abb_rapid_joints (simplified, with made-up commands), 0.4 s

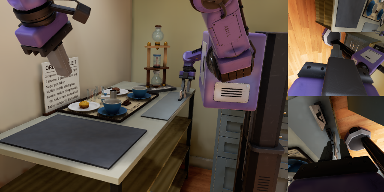R joints 78 124 77 92 -49 -84 -87, 181 -668 62, 5 17 -98, -95 30 0, 26. L joints 161 47 -4 66 31 -125 11, 458 480 368, -7 -53 -85, -22 -82 53, 0. Torso joints 736. Base. Camera 201 1000 464, 15 -95 -26, -99 -16 2
T_ROB_R: MoveAbsJ [78.4,124.3,77.1,91.6,-49.1,-84.1,-86.7], v10, fine, tool0;
T_ROB_R: g_MoveTo 26.0;
T_ROB_L: MoveAbsJ [160.7,46.5,-4.0,65.7,31.2,-124.9,11.3], v10, fine, tool0;
T_ROB_L: g_MoveTo 0.0;
Set_torso [735.7];
Set_base [0.0,0.0,0.0];

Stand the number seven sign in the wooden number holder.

T_ROB_R: MoveAbsJ [78.6,124.1,76.5,91.5,-49.4,-83.5,-87.0], v10, fine, tool0;
T_ROB_R: g_MoveTo 0.0;
T_ROB_L: g_MoveTo 0.3;
